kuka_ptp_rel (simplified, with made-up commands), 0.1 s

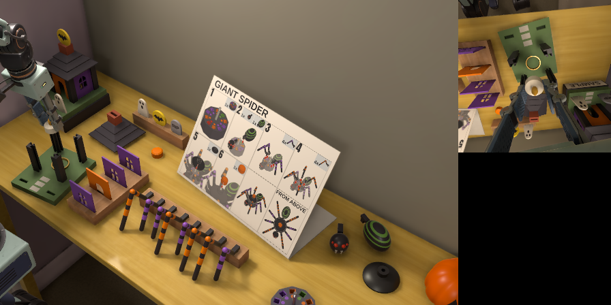R joints -29 5 -6 128 -5 36 21, 400 141 181, 20 2 -98, -9 100 1, 35. Torso joints 336. Base. Camera -306 -869 1131, 61 40 -68, 55 -84 0

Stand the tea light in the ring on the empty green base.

PTP_REL {A1 -0.11, A2 1.41, A3 0.13, A4 0.74, A5 -0.12, A6 -2.14, A7 0.47}
GRIP(31.2)
